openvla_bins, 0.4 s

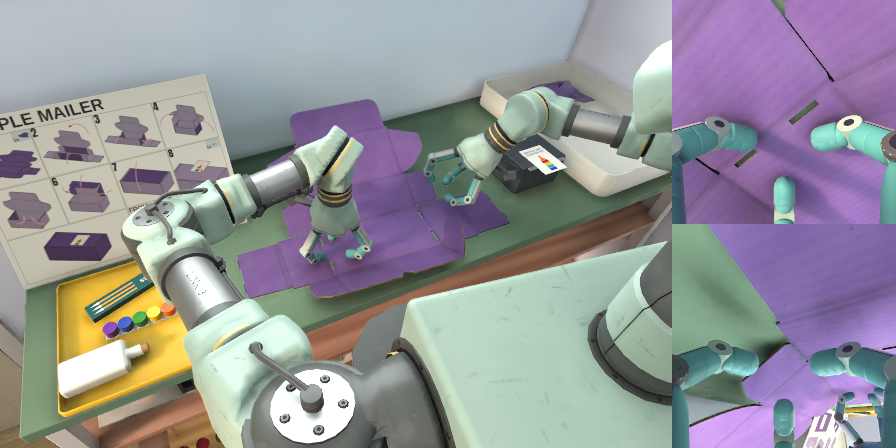R 225 -79 946, -57 53 62, -48 40 -78, 45, tips 0 -31 133, 27 16 133, -26 15 133. L -3 54 861, 0 68 73, -14 -72 68, 47, tips 0 32 133, 28 -16 132, -28 -15 132. Base. Camera 665, 0 -69 -73

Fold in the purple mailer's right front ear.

127 128 128 128 128 128 81 128 128 128 128 128 128 128 128 128 128 124 124 128 128 128 86 128 128 128 128 128 128 128 128 128 128 128 128
